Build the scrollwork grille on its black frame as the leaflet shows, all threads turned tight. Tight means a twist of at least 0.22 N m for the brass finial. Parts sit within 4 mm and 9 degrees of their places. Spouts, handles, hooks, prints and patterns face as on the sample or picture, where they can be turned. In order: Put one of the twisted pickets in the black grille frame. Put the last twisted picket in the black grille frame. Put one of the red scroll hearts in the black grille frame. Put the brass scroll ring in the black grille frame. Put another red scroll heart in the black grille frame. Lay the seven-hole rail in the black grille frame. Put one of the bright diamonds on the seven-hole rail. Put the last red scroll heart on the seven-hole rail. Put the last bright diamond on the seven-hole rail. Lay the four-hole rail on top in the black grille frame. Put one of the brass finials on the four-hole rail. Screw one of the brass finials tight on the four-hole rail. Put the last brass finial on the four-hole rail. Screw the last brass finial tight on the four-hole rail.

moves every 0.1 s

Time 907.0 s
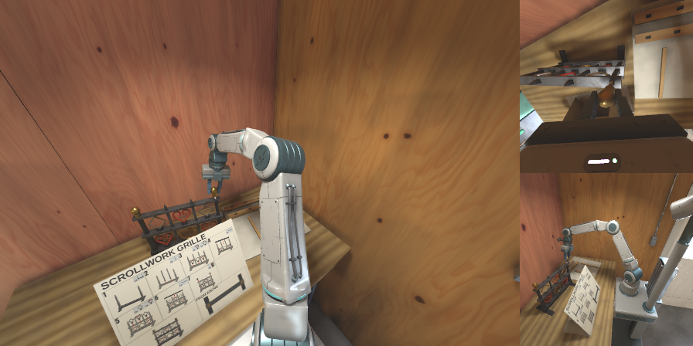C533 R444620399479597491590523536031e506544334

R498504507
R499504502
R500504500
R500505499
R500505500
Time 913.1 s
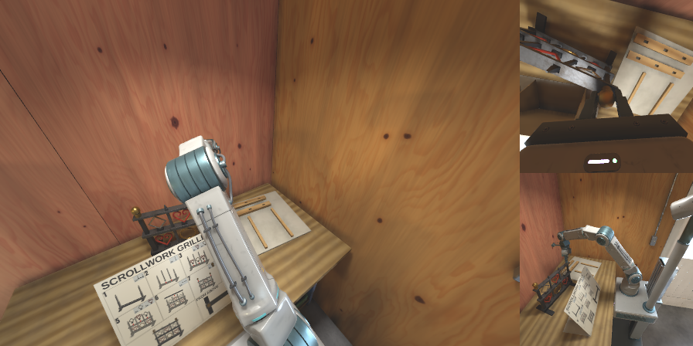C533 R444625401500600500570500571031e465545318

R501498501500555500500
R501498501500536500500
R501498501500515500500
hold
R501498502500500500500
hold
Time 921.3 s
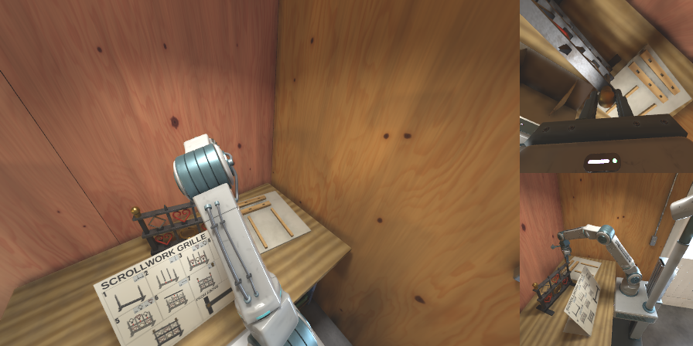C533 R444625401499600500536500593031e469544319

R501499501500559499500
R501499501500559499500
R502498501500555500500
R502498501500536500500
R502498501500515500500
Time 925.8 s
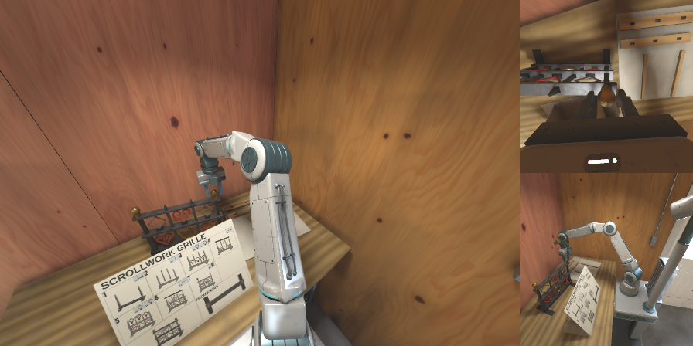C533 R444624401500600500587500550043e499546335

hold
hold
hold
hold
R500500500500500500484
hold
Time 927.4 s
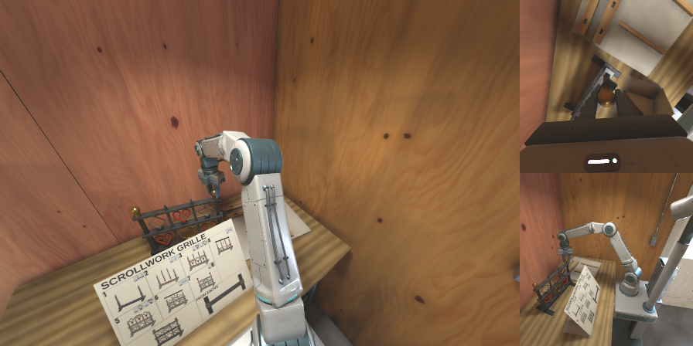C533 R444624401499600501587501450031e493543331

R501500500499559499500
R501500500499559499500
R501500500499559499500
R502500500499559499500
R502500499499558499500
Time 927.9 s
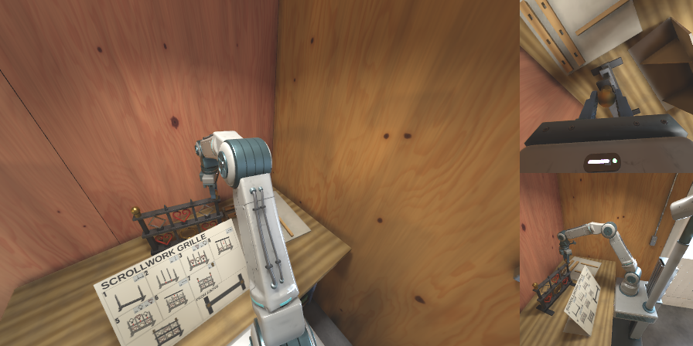C533 R444625401499600501493501400031e488542328

R502500499498558500500
R502500499498559500500
R502500499498559500500
R502500499498559500500
R502500499498559500500
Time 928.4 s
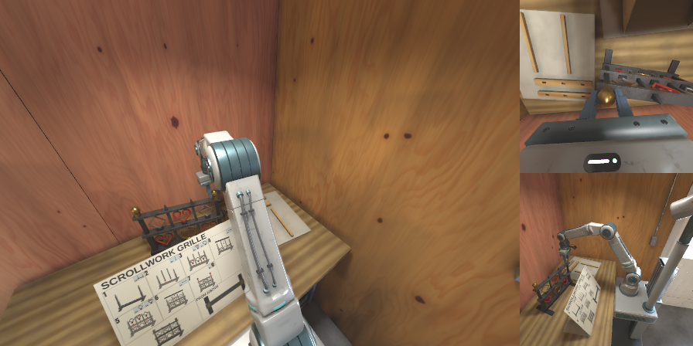C533 R444625401500600502412501452031e482542325

R501500499498559501500
R501500499499559501500
R501500499499560501500
R501500499499562501500
R501499500499563500505
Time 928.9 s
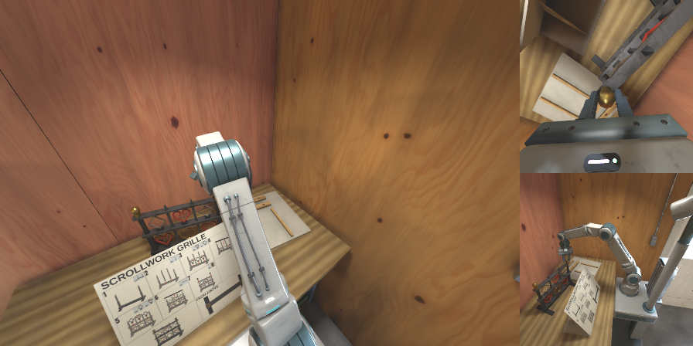C533 R444625401499600500411499546032e477542323

R502499501500563499492
R502499501500563499500
R502499500500562500500
R502499500500563499500
R501499500500564499500
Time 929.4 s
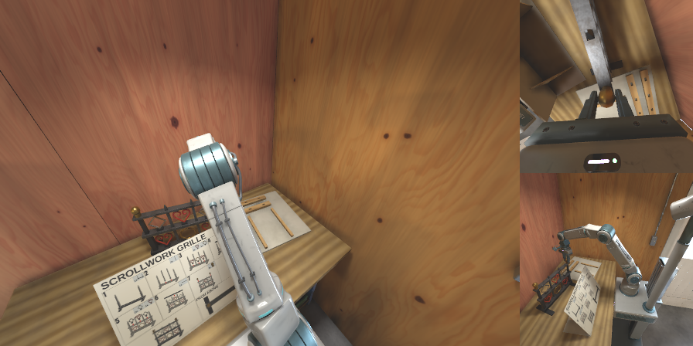C533 R444625401500600500492500600032e471543320

R501499500500564499505e489503496
R500499501500564500492
R501499501500564500500
R500499501500562500500
R500499502501560500500
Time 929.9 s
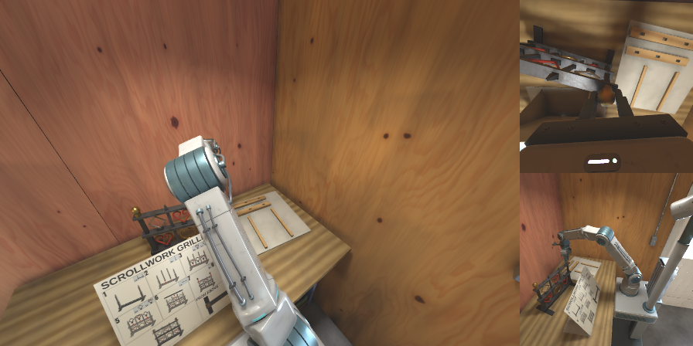C533 R444625400500600499574501567032e465545318

R500499502501541500500
R501499502500520500500
R501499502500508500504
hold
hold
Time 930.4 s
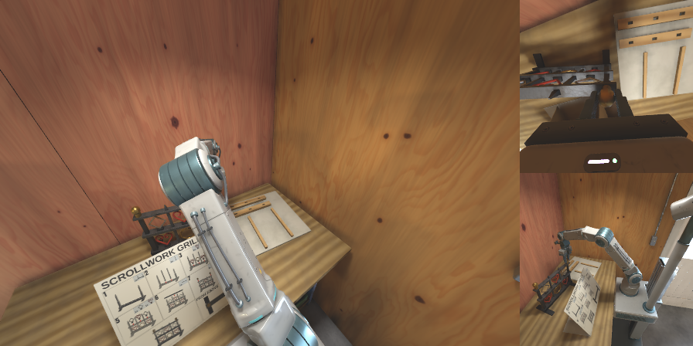C533 R444625401499600500592501539031e463546317

hold
hold
R501499501500503500521
hold
hold
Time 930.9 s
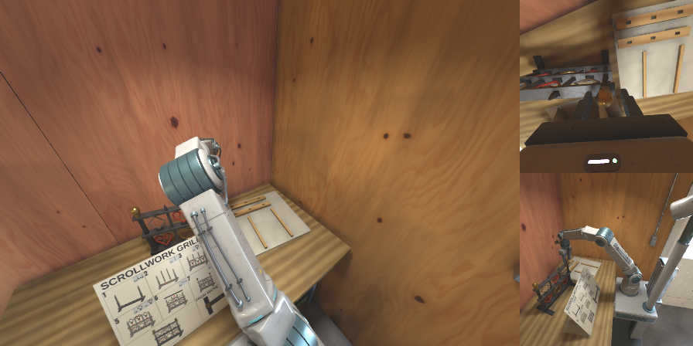C533 R445624401499600500593501537052e463546317

hold
R499498500
R500493500
R501486499
R501477497
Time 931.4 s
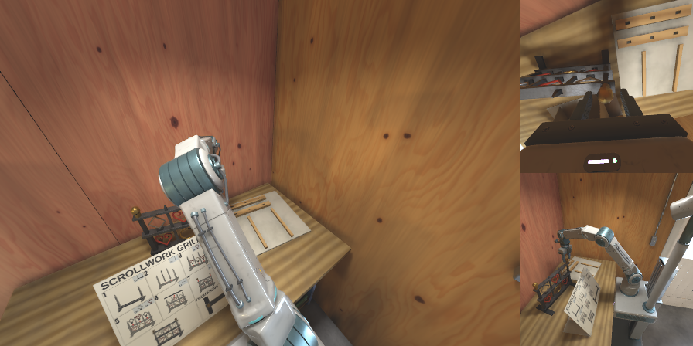C533 R445622401499600500593501536052e463545317

R503471494
R505469490
R508469485
R509470482
R508475484
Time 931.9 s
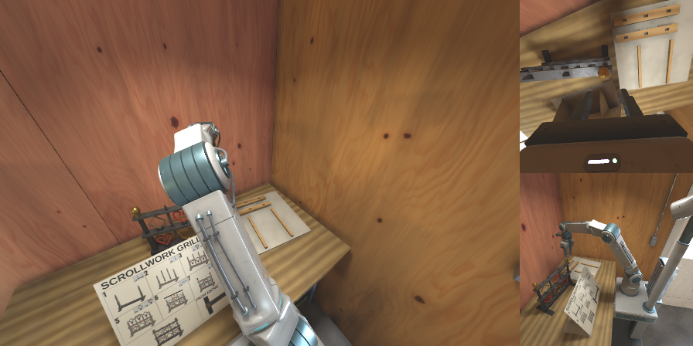C533 R448606394499600500593501536052e468539310

R505483489
R503491494
R501496497
hold
hold
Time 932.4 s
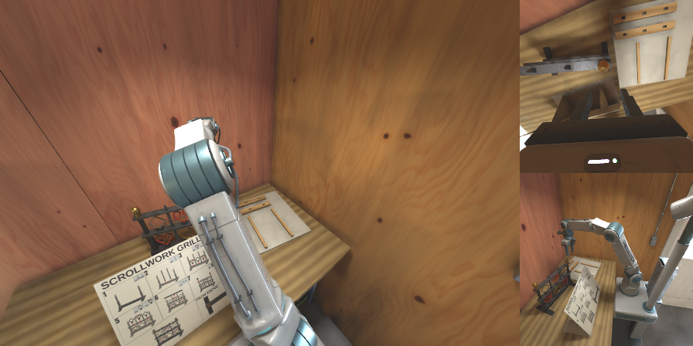C533 R449602392499600500593500536052e471537307

hold
hold
hold
hold
hold
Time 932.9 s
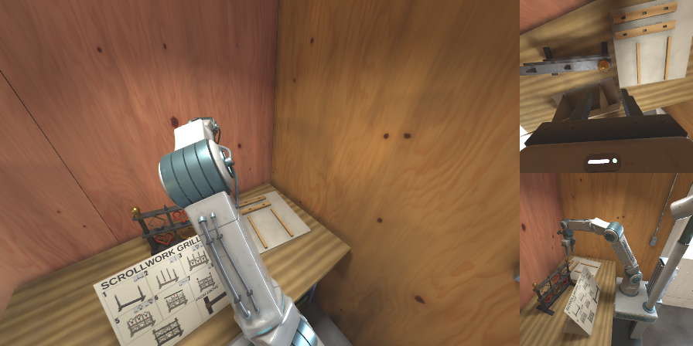C533 R449602392499600500593500536052e471537307

hold
hold
hold
hold
hold
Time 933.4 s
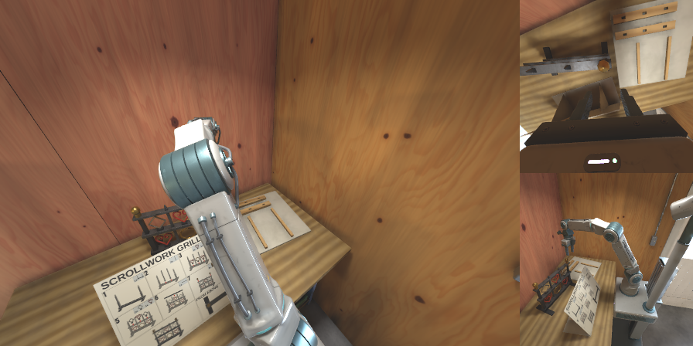C533 R449602392499600500593500536052e471537307

done
